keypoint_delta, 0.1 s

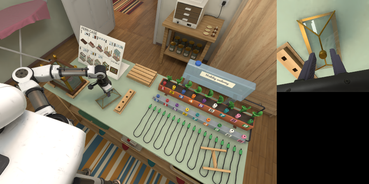R -207 844 554, 1 100 0, -67 0 74, 33. Base. Camera 916, 1 83 56, 100 -1 0

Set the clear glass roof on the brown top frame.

R500508500 B500500500
